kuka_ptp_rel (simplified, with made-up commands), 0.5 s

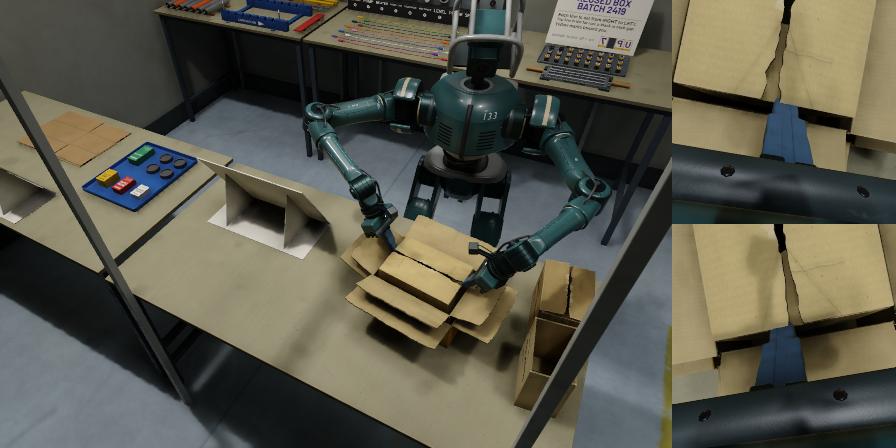R joints 101 47 -110 101 -69 49 -30, 496 -125 158, 13 50 -86, 96 -27 -1, 0. L joints 85 28 -87 61 -64 80 -76, 562 104 156, -15 -50 -85, -96 29 0, 0. Torso joints 334. Base. Camera 1436 94 1170, -67 -28 -69, -35 93 -4

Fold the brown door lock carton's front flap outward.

R: PTP_REL {A1 0.56, A2 0.02, A3 0.48, A4 0.27, A5 0.70, A6 0.91, A7 0.47}
R: GRIP(0.4)
L: PTP_REL {A1 0.64, A2 -0.11, A3 0.12, A4 0.19, A5 0.38, A6 0.97, A7 0.92}
L: GRIP(0.2)
